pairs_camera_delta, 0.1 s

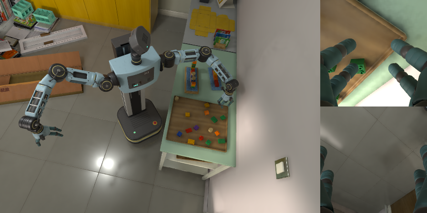R -677 190 1144, -5 48 88, 88 -39 27, 112, tips 19 -66 131, 19 66 131, -19 66 131, -19 -66 131. L 515 -17 1504, 1 63 78, 93 -29 22, 42, tips 19 29 131, 19 -29 131, -19 -29 131, -19 29 131. Base. Camera 1358, 5 -48 -88

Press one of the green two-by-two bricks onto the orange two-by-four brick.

R: position x=+0 y=+0 z=+0 | L: position x=+2 y=+58 z=-30 rotation rx=-1.9 ry=-0.9 rz=-4.2 grip=-1 thumb thumb_x=+0 thumb_y=-1 thumb_z=+0 index index_x=+0 index_y=+0 index_z=+0 middle middle_x=+0 middle_y=+0 middle_z=+0 ring ring_x=+0 ring_y=+0 ring_z=+0 | base forward=+0 left=+0 turn_left=+0.0
